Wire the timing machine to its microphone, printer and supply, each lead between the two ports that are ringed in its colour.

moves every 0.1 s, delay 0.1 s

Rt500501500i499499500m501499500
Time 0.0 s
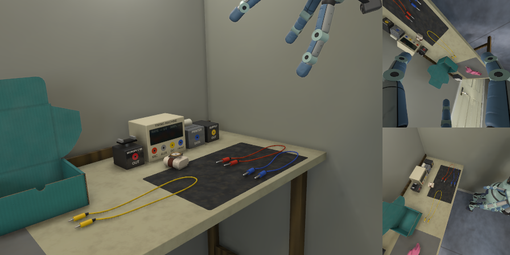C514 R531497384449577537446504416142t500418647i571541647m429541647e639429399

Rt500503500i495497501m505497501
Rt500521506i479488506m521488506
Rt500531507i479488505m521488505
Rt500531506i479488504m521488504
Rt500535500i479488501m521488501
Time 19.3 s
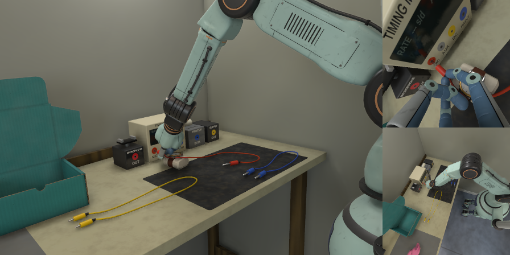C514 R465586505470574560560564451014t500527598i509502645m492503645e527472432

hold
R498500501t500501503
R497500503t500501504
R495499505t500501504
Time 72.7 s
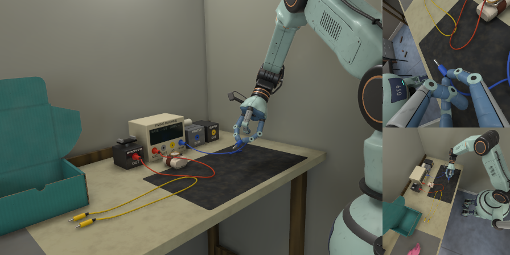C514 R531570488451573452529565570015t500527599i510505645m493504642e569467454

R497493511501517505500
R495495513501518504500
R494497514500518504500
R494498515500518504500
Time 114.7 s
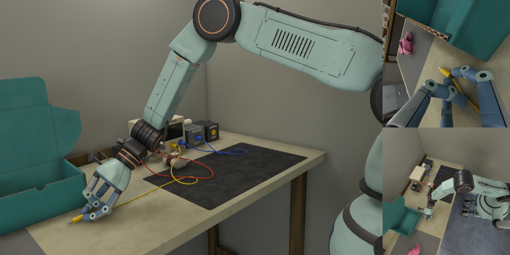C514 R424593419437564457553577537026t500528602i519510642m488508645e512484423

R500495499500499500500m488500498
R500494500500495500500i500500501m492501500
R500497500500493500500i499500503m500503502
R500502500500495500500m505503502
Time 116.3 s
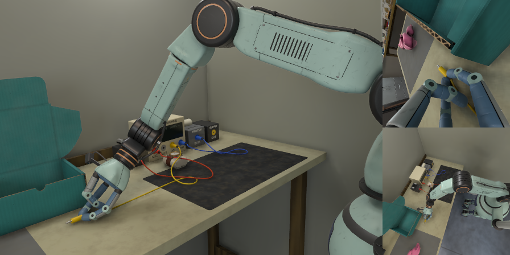C514 R424593419441564451550577541016t500528603i510503644m491503644e511486424

Rm509501497
Rt500500499
hold
hold
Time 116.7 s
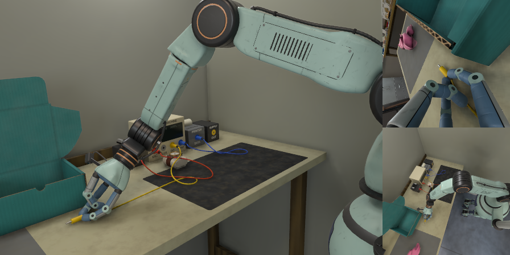C514 R424593419441564451549577541018t500528602i511505644m491505645e511486424

hold
R500495500t500499498m511498495
R500488500m513496493
R501480500t500500499m514496492
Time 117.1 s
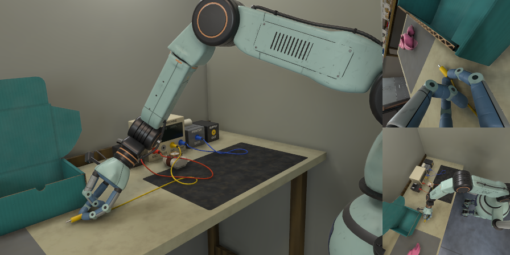C514 R424592419441564452549577541017t500528601i511505644m491505645e512486424

R501475500
R500477500m512497494
R500485500t500500501i490498496m510499495
R500493500
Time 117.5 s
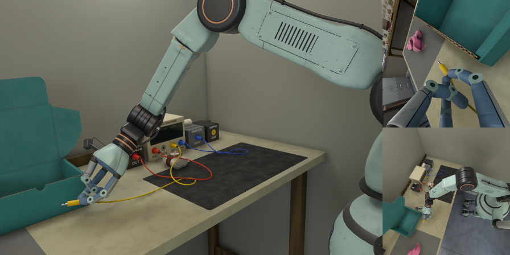C514 R424582419441564452549577541015t500528600i511505645m494503643e514479422

R500497500
hold
hold
R505499502499501499500
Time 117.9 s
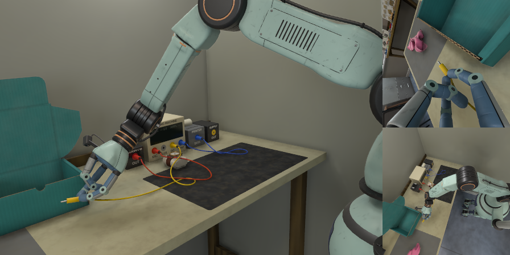C514 R424581419441564452549577541015t500528601i511505645m494503644e515478422

R511496506499503498500
R521492511499505497500
R530489516498507496500
R538486519498509495500
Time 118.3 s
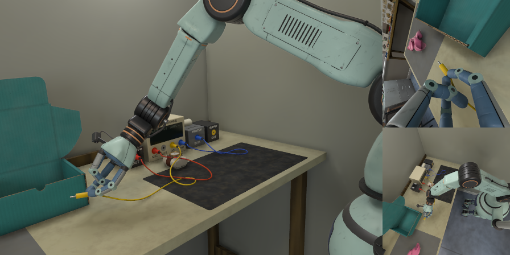C514 R431579422440565454554576537015t500528601i511505645m494503644e518474423

R543484521498511494500
R545484521498511494500
R545484522498512494500
R545484523498512495500
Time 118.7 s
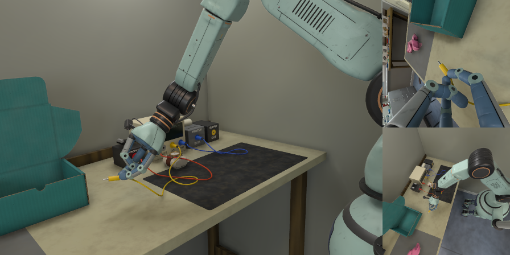C514 R449572431438569462565572525015t500528601i511505645m494503644e530461424

R545485523498513495500
R544487525499513495500
R542488527500514496500
R540491531500515497500
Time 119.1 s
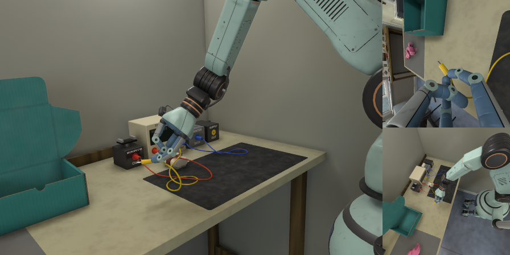C514 R469566441436572473573568509015t500528601i511505645m494503644e543451423

R539493534499515497500
R537495537500515497500
R536496537501515497500
R535496537501515497500
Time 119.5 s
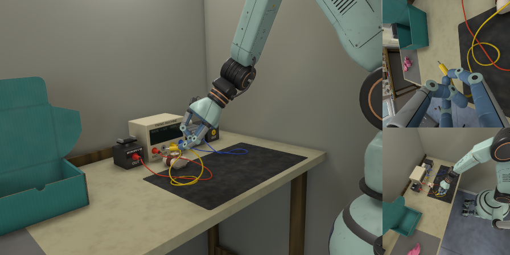C514 R486563456434574487575565492015t500528601i511505645m494503644e554445423

R535495537501515498500
R536495538501515498500
R536496538501515498500
R532498539502514499500
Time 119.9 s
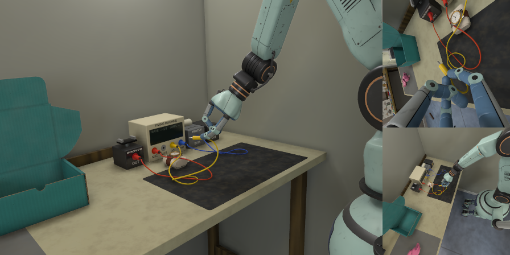C514 R502561472435576503573563476015t500528601i511505645m494503644e561443423

R529499541502514499500
R525502544502513499500
R520505545502511499500
R517507548503510499500
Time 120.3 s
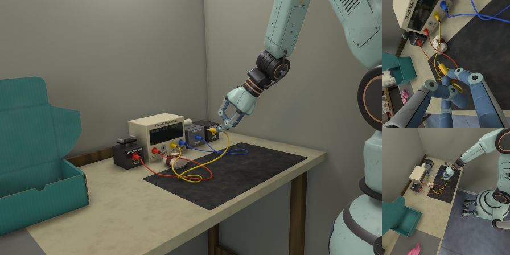C514 R515561491438576517568563463015t500528601i511505645m494503644e566444427

R515508550503510500500
R514508549503509500500
R514509550504509500500
R513510551504509500500
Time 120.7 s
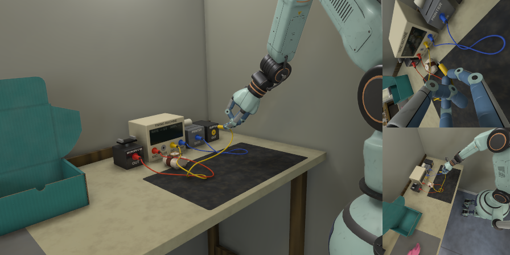C514 R522565512441576528563565457014t500528601i511505645m494503644e568450437

R511511550504508501500
R510513550504507501500
R508515549504507501500
R504519548504506501500
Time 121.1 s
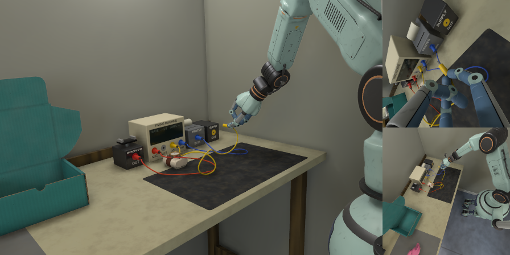C514 R528570534444574538557567453014t500528601i511505645m494503644e570460448

R500521546505505501500
R496521539504504501500
R493520530503503501500
R492516519502502501500
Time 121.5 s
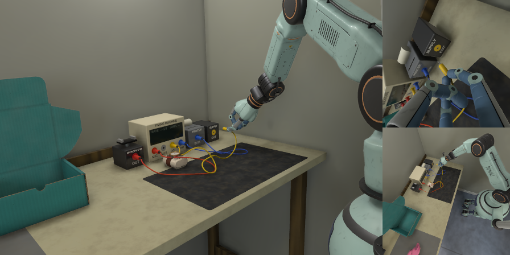C514 R528579552446571545553570453014t500528601i511505645m494503644e570474459

R492511510
R495505504
hold
R500500500501500500500
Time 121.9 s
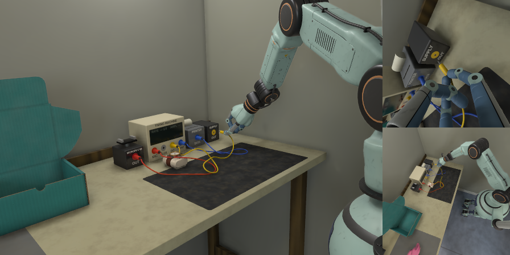C514 R526583556446570546552571453014t500528601i511505645m494503644e568481462

hold
hold
hold
hold
hold
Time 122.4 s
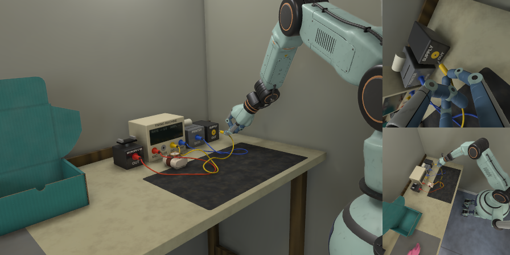C514 R526583556446570547552571454014t500528601i511505645m494503644e568481462

hold
hold
hold
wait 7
R498501502
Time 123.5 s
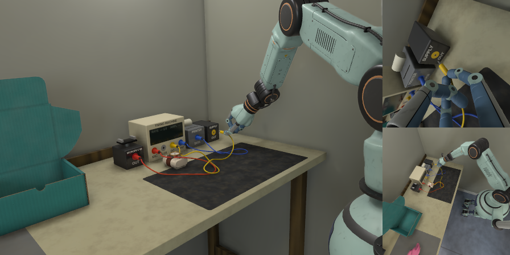C514 R526583556446570547552571454014t500528601i511505645m494503644e568481462

R496501504500501500500
R494502507
R493502508500501500500
R493503507
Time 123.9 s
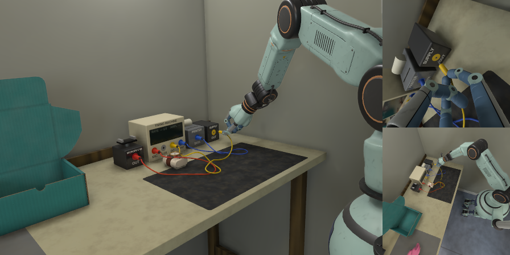C514 R524584559447570547552571453014t500528601i511505645m494503644e568483463

R493502505500501500500
R494503503
R495503503
R496503503
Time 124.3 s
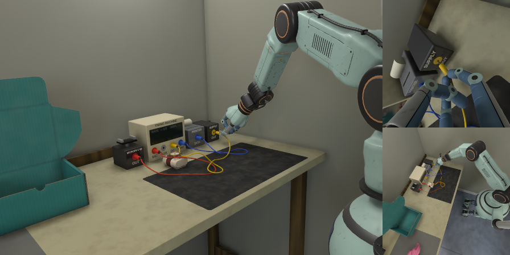C514 R521585561447570548552571452014t500528601i511505645m494503644e566485464

R496501504
R496500504
R497499503
hold
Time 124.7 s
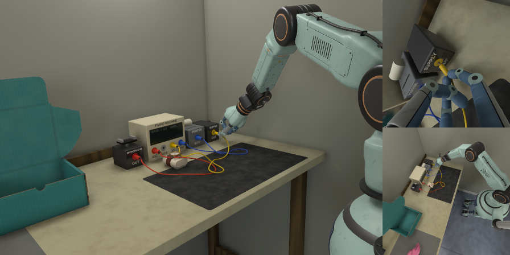C514 R520585562447570548551571452015t500528601i510506645m494505644e565487464

R498500502t500499498
Rt500500498
hold
hold
R497500503t500501503
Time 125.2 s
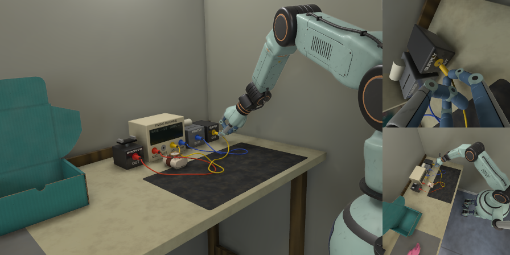C514 R520585562447570548551571452016t500528599i510507645m494505644e565487464

R496499504
R493499506
R491498507500500500500t500500499i491495495m510495494
R491498508
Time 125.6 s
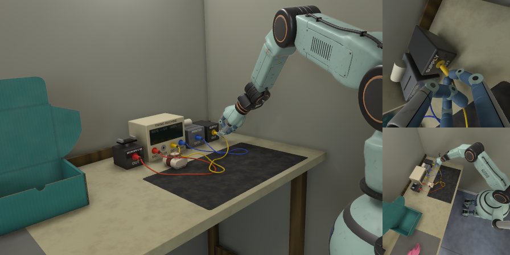C514 R519585563447570548552571452018t500528602i510508645m494507644e565488465

R490497510m510493494
R488498511
R487498511
R487499511t500500501
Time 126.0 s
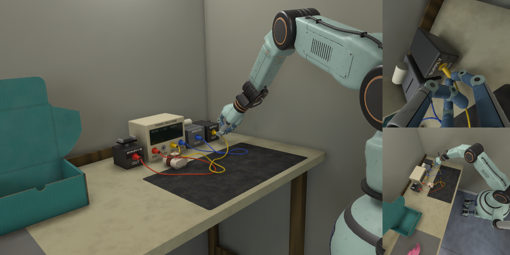C514 R518584565448571547552570451024t500528601i509515645m492512646e564490465

R487500511t500500502
hold
hold
Rm509497495
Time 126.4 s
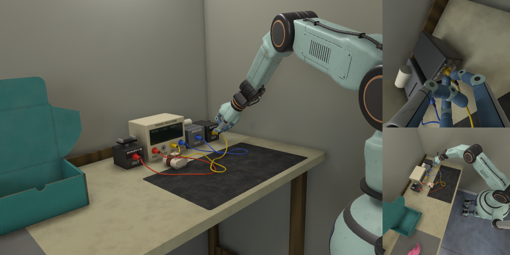C514 R515583568448571548552571452014t500528602i511510645m499502641e563491465

hold
Rt500500499i506503500m490505507
R497500500i508505499m486507506
Ri508506498
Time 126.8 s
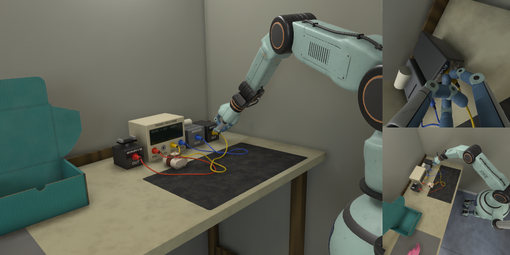C514 R515583568448570548552571452014t500528602i513509645m499501642e563492466

Ri508506498m489507503
Ri503502500m488507502
Rt500500501i500498503m492505502
Rm495503501
